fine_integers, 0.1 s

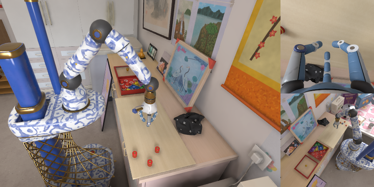R 456 -188 72, 0 1 -100, 24 97 1, 31, tips 0 -24 147, 21 12 147, -20 12 147. Base. Camera 223 -821 723, 22 79 -56, 97 -25 4
45584,-18842,7155,3858,31177,153,3117,0,-2380,14651,2052,1165,14666,-2024,1166,14675,0,0,0

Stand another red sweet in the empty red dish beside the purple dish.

46011,-25744,6875,3302,31158,62,3083,0,-2370,14649,2003,1119,14661,-1998,1143,14670,20,6,-1
